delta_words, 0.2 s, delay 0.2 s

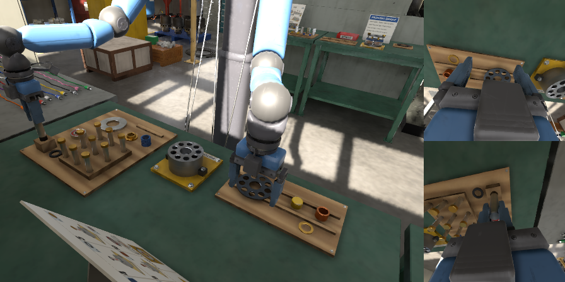R -520 402 698, 0 100 0, -84 0 55, 22. L 119 420 439, 0 100 0, -84 0 55, 94. Base. Camera 516, 3 55 83, 100 -5 0

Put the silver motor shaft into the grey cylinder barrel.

R up 48 close 22 L right 0
